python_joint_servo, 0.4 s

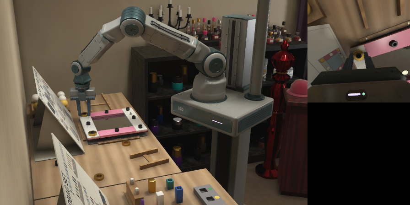R joints 29 57 -33 89 39 46 54, 424 -440 48, 0 0 -100, -75 67 0, 33. Torso joints 559. Base. Camera 1374 958 760, -66 -65 -37, -70 71 0
arm.servo_j([0.504, 0.986, -0.574, 1.557, 0.678, 0.808, 0.943])
arm.gripper.move(0.033)
torso.move(0.559)
base.move(0.000, 0.000, 0.000)

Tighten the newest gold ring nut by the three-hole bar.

arm.servo_j([0.507, 0.986, -0.575, 1.556, 0.677, 0.808, 0.942])
arm.gripper.move(0.045)
base.move(0.000, 0.000, -0.001)
